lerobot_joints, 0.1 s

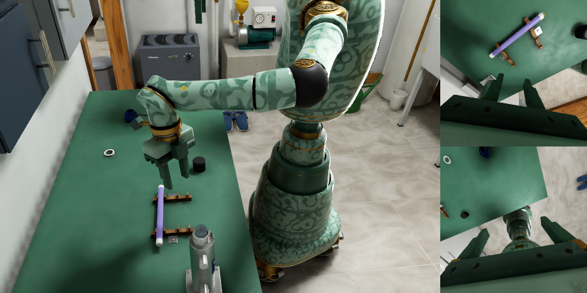R joints 127 16 -100 96 -93 105 -137, 411 -23 379, 0 0 -100, 0 -100 0, 110. L joints 89 79 -91 83 120 -108 0, 410 565 174, -10 8 -99, -63 -78 0, 43. Torso joints 371. Base. Camera 269 1161 732, 5 -79 -61, -100 -7 0
{"right_j1.pos": 127.3, "right_j2.pos": 15.6, "right_j3.pos": -99.8, "right_j4.pos": 95.7, "right_j5.pos": -92.8, "right_j6.pos": 105.1, "right_j7.pos": -136.7, "right_grip.pos": 100, "left_j1.pos": 88.7, "left_j2.pos": 78.5, "left_j3.pos": -90.9, "left_j4.pos": 83.1, "left_j5.pos": 119.9, "left_j6.pos": -107.5, "left_j7.pos": 0.4, "left_grip.pos": 39, "t1.pos": 370.6, "forward.pos": 0.0, "left.pos": 0.0, "turn_left.pos": 0.0}

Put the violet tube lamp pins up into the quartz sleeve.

{"right_j1.pos": 127.3, "right_j2.pos": 15.7, "right_j3.pos": -99.8, "right_j4.pos": 95.7, "right_j5.pos": -92.7, "right_j6.pos": 105.2, "right_j7.pos": -136.7, "right_grip.pos": 100, "left_j1.pos": 89.2, "left_j2.pos": 67.3, "left_j3.pos": -96.9, "left_j4.pos": 84.1, "left_j5.pos": 116.3, "left_j6.pos": -116.7, "left_j7.pos": 6.1, "left_grip.pos": 39, "t1.pos": 370.2, "forward.pos": 0.0, "left.pos": -0.2, "turn_left.pos": 0.0}
